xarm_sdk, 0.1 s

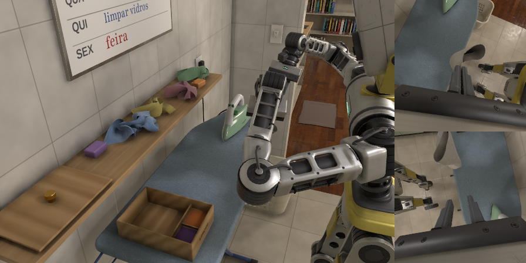R 337 -192 1160, 21 44 -88, 98 -6 20, 30. L 351 13 1146, 15 -47 -87, -99 -15 -9, 2. Base. Camera 236 941 1653, 30 -81 -50, -94 -33 -2
right.set_servo_cartesian([337.5, -191.7, 1160.5, 167.2, -26.1, 92.0])
right.set_gripper_position(233)
left.set_servo_cartesian([351.1, 13.2, 1145.7, -174.0, -29.0, -84.4])
left.set_gripper_position(15)
base.move(0.0, 0.0, 0.0)

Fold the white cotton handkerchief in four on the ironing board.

right.set_servo_cartesian([335.1, -178.5, 1160.4, 166.4, -26.9, 92.8])
left.set_servo_cartesian([348.0, 20.2, 1142.3, -169.7, -32.1, -93.7])
left.set_gripper_position(27)
